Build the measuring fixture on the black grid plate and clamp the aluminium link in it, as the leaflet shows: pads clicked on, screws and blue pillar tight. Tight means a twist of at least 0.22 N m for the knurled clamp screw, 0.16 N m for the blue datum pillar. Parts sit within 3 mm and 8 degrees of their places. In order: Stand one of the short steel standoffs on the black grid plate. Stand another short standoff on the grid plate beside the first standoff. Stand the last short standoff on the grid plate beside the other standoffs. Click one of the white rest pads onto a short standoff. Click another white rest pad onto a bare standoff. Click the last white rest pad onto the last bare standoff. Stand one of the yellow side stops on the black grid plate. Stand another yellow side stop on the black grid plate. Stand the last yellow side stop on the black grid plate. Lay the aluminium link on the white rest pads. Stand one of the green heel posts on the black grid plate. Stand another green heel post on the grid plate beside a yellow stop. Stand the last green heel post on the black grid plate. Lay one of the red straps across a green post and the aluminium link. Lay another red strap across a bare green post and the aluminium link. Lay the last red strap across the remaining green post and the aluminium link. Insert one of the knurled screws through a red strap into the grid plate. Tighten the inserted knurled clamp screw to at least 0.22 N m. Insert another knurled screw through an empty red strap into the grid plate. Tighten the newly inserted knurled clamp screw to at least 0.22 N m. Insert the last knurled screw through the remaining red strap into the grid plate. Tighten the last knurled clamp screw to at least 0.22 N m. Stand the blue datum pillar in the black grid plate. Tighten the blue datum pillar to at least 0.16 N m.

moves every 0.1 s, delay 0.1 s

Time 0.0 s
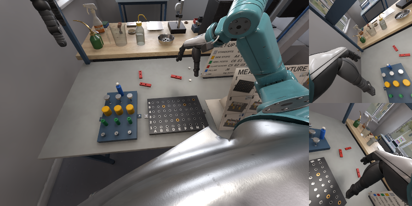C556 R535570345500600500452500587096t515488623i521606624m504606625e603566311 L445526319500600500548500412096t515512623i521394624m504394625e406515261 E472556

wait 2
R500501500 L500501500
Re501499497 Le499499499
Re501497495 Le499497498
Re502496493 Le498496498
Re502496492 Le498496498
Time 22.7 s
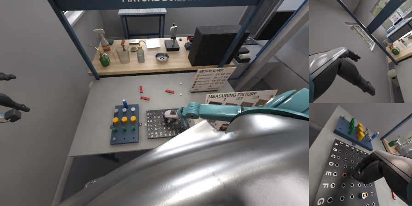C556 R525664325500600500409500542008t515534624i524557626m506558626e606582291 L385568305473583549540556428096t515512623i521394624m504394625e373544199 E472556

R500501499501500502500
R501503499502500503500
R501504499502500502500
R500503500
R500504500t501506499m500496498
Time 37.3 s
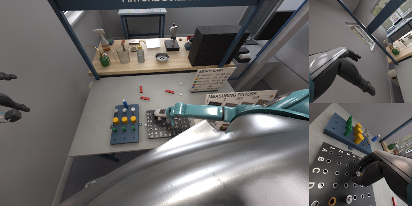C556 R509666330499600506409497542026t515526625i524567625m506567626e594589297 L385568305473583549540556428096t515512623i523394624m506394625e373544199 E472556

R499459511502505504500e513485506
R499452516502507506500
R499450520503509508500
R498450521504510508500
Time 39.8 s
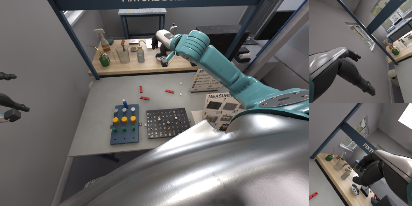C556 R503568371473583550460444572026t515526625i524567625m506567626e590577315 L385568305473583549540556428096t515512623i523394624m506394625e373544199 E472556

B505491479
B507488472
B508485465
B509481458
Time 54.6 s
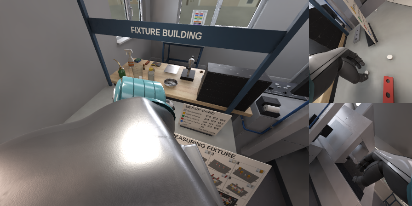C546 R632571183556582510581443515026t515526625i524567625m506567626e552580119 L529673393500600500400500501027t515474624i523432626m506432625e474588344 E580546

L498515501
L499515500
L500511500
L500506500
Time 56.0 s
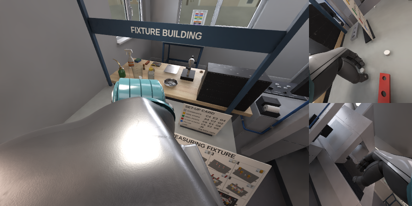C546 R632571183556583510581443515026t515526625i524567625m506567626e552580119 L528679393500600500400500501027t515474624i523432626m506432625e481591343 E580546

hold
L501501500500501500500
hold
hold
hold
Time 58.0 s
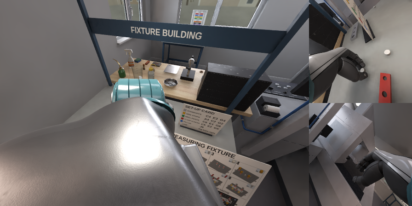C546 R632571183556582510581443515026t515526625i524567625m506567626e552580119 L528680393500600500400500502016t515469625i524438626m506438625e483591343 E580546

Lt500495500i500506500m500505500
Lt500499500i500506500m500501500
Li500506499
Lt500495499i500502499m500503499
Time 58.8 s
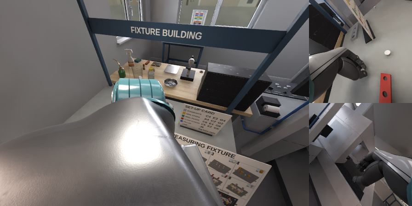C546 R632571183556583510581444515026t515526625i524567625m506567626e552580119 L528678393500600500400500502008t515466625i523445625m507441626e482591343 E580546

L484478495500501500500t500493498e462485502
L474482487500504500500
L466489476500507500500t500492498m499505498
L461494469499509499500m499506498
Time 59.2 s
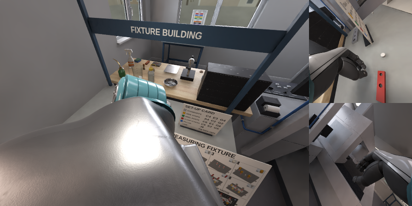C546 R632571183556583510581444515026t515526625i524567625m506567626e552580119 L521670389499600500400499506008t515466625i523446625m507441626e467585343 E580546

L460495467499510499500t500491497
L460495467500510500500
L460496467500510500500
L460496467499510500500t500492498e470487480
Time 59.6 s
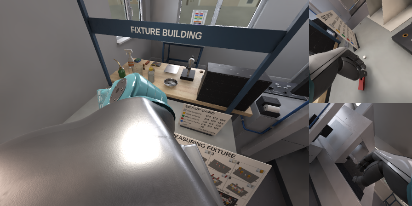C546 R632571183556582510581443515026t515526625i524567625m506567626e552580119 L502667374500600501402500522007t516465625i523445625m506441626e446580333 E580546

L461496467499510500500e472487478
L461495467500510500500e474495469
L460496467500510500500e478504461
L460496467499510500500e483508458
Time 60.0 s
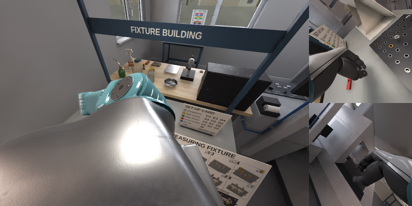C546 R632571183556582510581443515026t515526625i524567625m506567626e552580119 L485665359500600501407500536007t516465625i523445625m506441626e435578320 E580546

L460496467499510500500e487509458
L461496467499510500500e490508458
L461496467500510501500e493506459
L461496467500509501500e492498466
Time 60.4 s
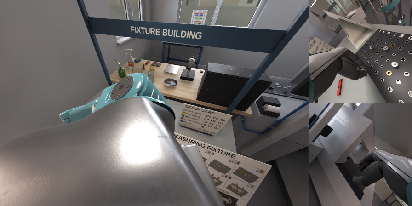C546 R632571183556583510581444515026t515526625i524567625m506567626e552580119 L470663347501600500412500547007t516465625i523445625m506441626e431580306 E580546

L462497468499509500500
L469503474499508500500t499493498
L482511485t499494499i500501500m500505498
L492513494500502500500
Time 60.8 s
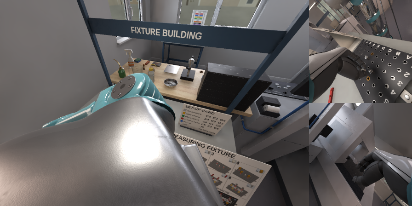C546 R632571183556582510581443515026t515526625i524567625m506567626e552580119 L456664335500600500418500557007t515465625i523445625m506441626e428578295 E580546

L498508499t499494498
L500503500
hold
hold
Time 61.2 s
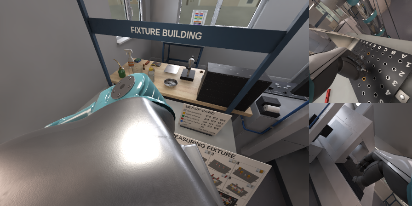C546 R632571183556583510581443515026t515526625i524567625m506567626e552580119 L455667334501600500419500558008t515466625i524445626m506441626e429580294 E580546

Lt499493498i500502499m500506497
hold
L501500499500500504500
L502499497502500509500m500505498
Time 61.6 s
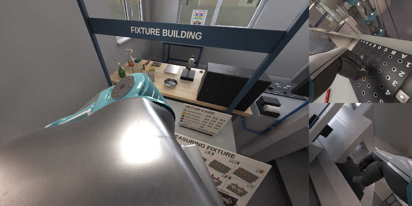C546 R632571183556582510581443515026t515526625i524567625m506567626e552580119 L455667334498600500419499558007t515466625i524446625m506441626e428579294 E580546

L503498497504500513500
L503498497504500514500t500492498
L503499497503500510500m500506498
hold
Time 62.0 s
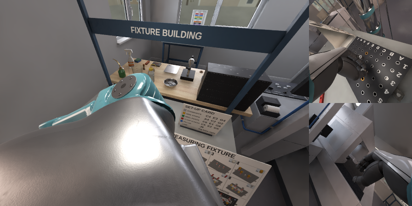C546 R632571183556583510581443515026t515526625i524567625m506567626e552580119 L456666333481598505421481558007t515465625i524446625m506440626e427577293 E580546

L500499499500500501500
hold
hold
hold
L501502500
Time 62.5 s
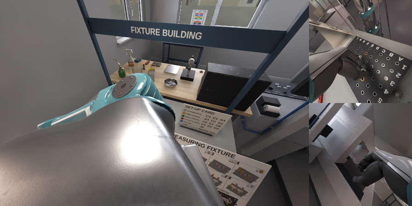C546 R632571183556582510581443515026t515526625i524567625m506567626e552580119 L456666333480598505421480558007t515465625i524446625m507440626e427576292 E580546

L501504500
L501504500
L500503500
L500502500
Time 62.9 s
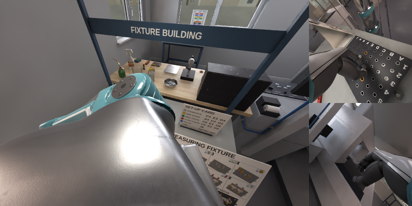C546 R632571183556583510581443515026t515526625i524567625m506567626e552580119 L456667333480598505421481558007t515465625i524446625m507440626e427577293 E580546

L500502500
L500502500500500501500
hold
hold
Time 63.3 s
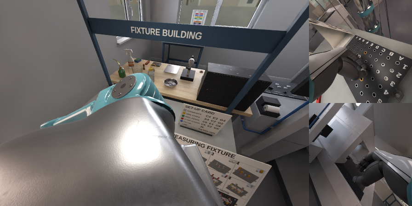C546 R632571183556583510581443515026t515526625i524567625m506567626e552580119 L456668333479598505421480558007t515465625i524446625m507440626e427578293 E580546

hold
Lt500496499i500501500m500503499
Lt500499500i500501500m500501500
Lt500501500i500499500m500499500
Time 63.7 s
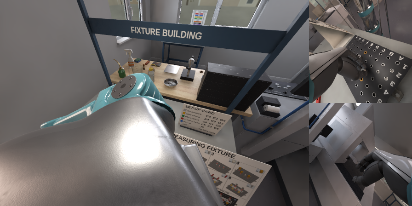C546 R632571183556582510581443515026t515526625i524567625m506567626e552580119 L456668333479598505421480558008t515466625i524446625m507440627e427578293 E580546

Lt500502500i500498500m500498500
Lt500502500i500497500m500498500
Lt500503500i500497500m500497500
Lt500507499i500490500m500493499
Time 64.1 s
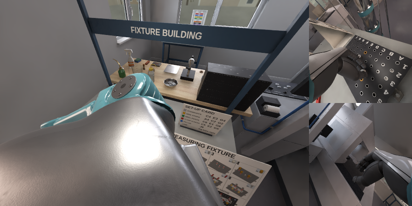C546 R632571183556582510581443515026t515526625i524567625m506567626e552580119 L456668333479598505421480558013t515468625i524443625m507438627e427578293 E580546

Lt500508499i500488500m500492499
Li500490500
Lm500498499
hold
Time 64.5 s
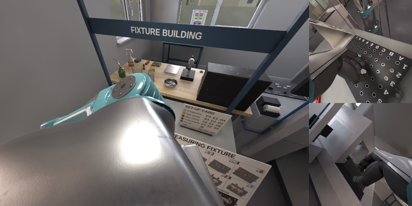C546 R632571183556583510581443515026t515526625i524567625m506567626e552580119 L456668333479598505421480558030t515476624i524431625m507430626e427578293 E580546

hold
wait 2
L500495501
L500486501
L500476500
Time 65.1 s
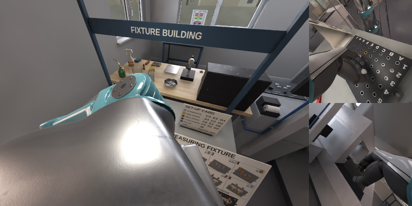C546 R632571183556583510581443515026t515526625i524567625m506567626e552580119 L456665333479598505421480558031t515476624i524431625m507430625e426576293 E580546

L500469499e492486491
L499474499e495492490
L500487500
hold
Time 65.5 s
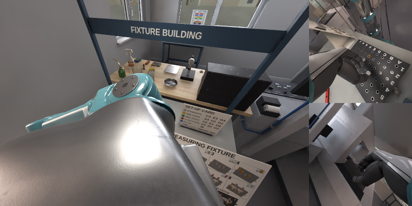C546 R632571183556583510581444515026t515526625i524567625m506567626e552580119 L456655333479598505421480558031t515476624i524431625m507430625e424572290 E580546

hold
hold
L499493501499500496500t500501500i500499500m500499500
L498489502498500492500e501502494
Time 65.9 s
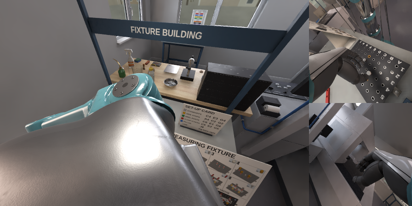C546 R632571183556582510581443515026t515526625i524567625m506567626e552580119 L456655333480598505421481558031t515476624i524430625m507430625e424572290 E580546

L497503502497500489500e509518492
L497521502497500487500
L498525502497500489500
L498520502498500494500
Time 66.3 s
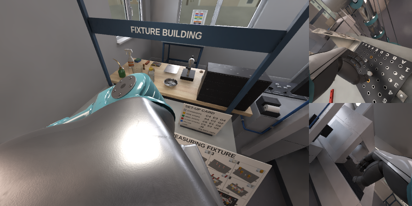C546 R632571183556583510581444515026t515526625i524567625m506567626e552580119 L455658333496600501419496558033t515477624i524430625m507429625e427577289 E580546

L499512501499500498500
hold
hold
hold
hold
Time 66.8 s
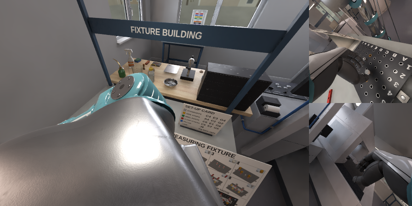C546 R632571183556582510581443515026t515526625i524567625m506567626e552580119 L455662334500600500419500558033t515477624i524430625m507429625e429581291 E580546

L500508500
L500515499
L501516500
L500511500
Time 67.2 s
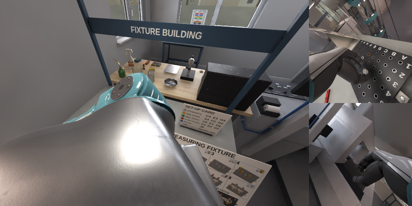C546 R632571183556583510581443515026t515526625i524567625m506567626e552580119 L455667334500600500419500558033t515477624i524430625m507429625e431583292 E580546

L500506500
L500503500
hold
hold
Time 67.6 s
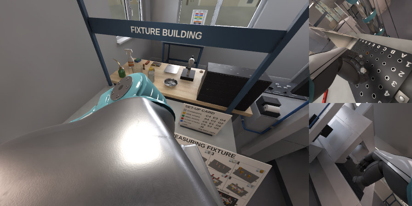C546 R632571183556583510581443515026t515526625i524567625m506567626e552580119 L455669334500600500419500558033t515477624i524430625m507429625e431584292 E580546

hold
Lt500495500i500505500m500504500
hold
Li499505500m500504500
Lt500496500i499505500m500504500
Li500505500m500504500
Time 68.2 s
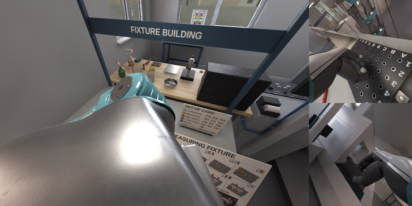C546 R632571183556583510581443515026t515526625i524567625m506567626e552580119 L455669334500600500419500558024t515473624i524434625m507433625e431584292 E580546

Lt500497500i500505500m500505500
Lt500497500i500505500m500505500
Lt500496500i500505500m500505500
Lt500496500i500505500m500505500
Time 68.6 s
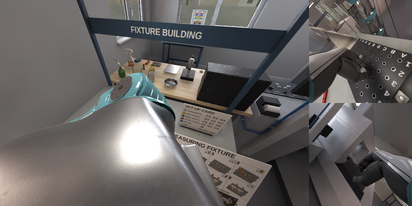C546 R632571183556582510581443515026t515526625i524567625m506567626e552580119 L455669334500600500419500558013t515469624i524441626m507440625e431584292 E580546

Lt500499500i500506500m500502500
Lt500498499i500502499
Lt501493498i499502498m499502498
hold
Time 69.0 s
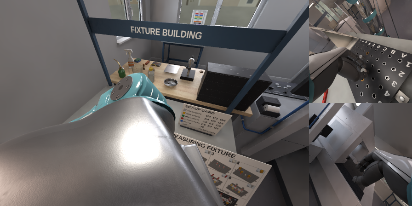C546 R632571183556583510581443515026t515526625i524567625m506567626e552580119 L455669334500600500419500558010t515468624i524445626m507441625e431584292 E580546

Li499502499m500503499
Lt500495499i499503500
hold
Li499504499
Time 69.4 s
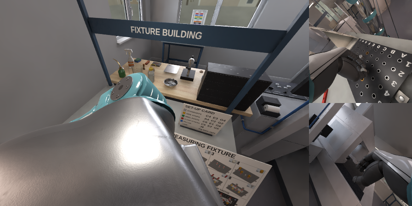C546 R632571183556583510581443515026t515526625i524567625m506567626e552580119 L455669334500600500419500558009t515467624i524443626m507441625e431584292 E580546

hold
Lt500494499
Li500503499
Lt501493498
